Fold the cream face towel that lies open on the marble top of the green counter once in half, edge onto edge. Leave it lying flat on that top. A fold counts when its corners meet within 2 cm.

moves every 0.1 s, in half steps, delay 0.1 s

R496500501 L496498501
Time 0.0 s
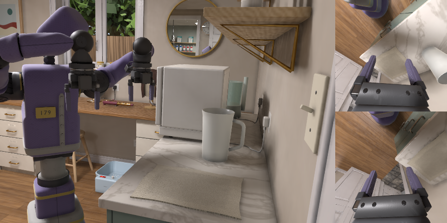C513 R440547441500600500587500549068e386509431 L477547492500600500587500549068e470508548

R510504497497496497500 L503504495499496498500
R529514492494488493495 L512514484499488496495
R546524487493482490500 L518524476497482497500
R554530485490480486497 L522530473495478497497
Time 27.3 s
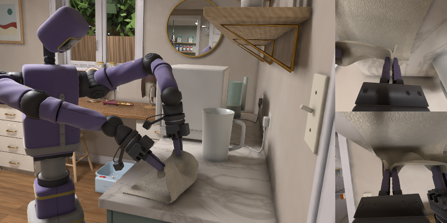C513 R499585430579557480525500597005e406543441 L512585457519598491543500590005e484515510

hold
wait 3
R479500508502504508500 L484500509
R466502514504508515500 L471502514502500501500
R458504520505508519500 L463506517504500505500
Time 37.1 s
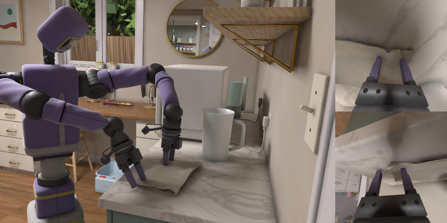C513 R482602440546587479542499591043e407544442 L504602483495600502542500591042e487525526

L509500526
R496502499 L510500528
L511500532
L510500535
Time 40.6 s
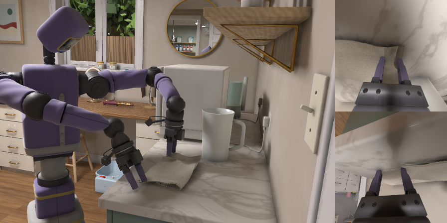C513 R483603439546586480542499591043e407545442 L506597491495600502542500591028e484529537

L495498504500500500500
L495498504500500500472
hold
hold
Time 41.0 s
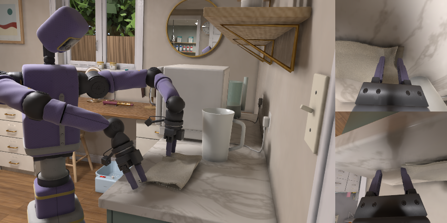C513 R483603439546586480542499591043e407545442 L506597491495600502542500591024e484530538

hold
hold
hold
L497498503
L497508503
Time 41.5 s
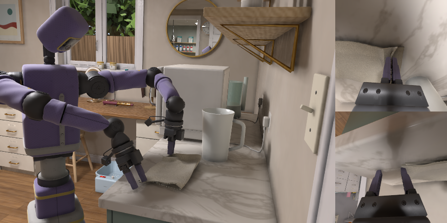C513 R483603439546586480542499591043e407545442 L506597491495600502542500591002e484530538

L495518504
L495518504
L497514503
L497510505
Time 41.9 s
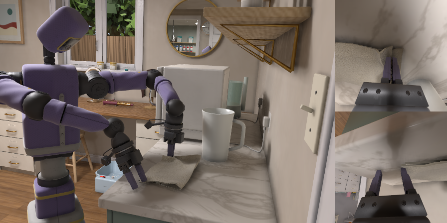C513 R483603439546586480542499591043e407545442 L506600491495600503542500591002e485532537

L498506507
L499502511
L500502516
R498504499 L502502520
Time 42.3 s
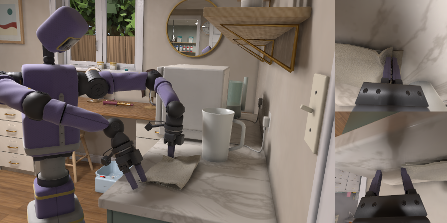C513 R483603439546586480542499591043e407545442 L506601492495600502542500591002e485533538

L503502524
L503502526
L503502526
R496502501 L502500522
